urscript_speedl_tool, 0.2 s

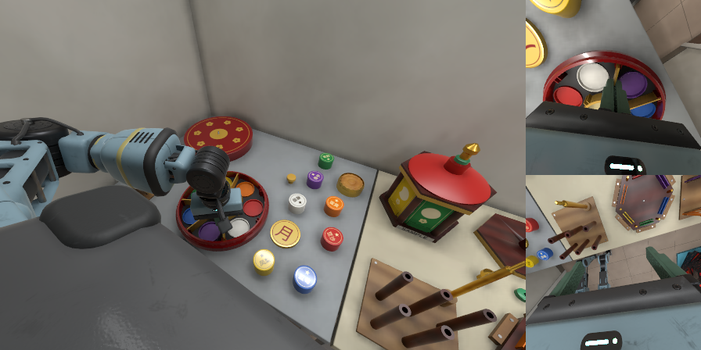R 402 258 -5, 0 100 1, 83 1 -56, 110. L -105 495 291, 0 100 0, -99 0 -14, 2. Base. Head 34 46. Camera 540, 0 72 69, 100 0 0

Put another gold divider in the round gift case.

speedl(in_tool([0.000, 0.000, 0.000, 0.00, 0.00, 0.00]), a=5) # right
rq_move(0) # right
speedl(in_tool([0.000, -0.001, 0.046, 0.00, -0.03, 0.00]), a=5) # left
rq_move(255) # left
set_base([0.000, 0.000, 0.00])
set_head([0.00, 0.00])
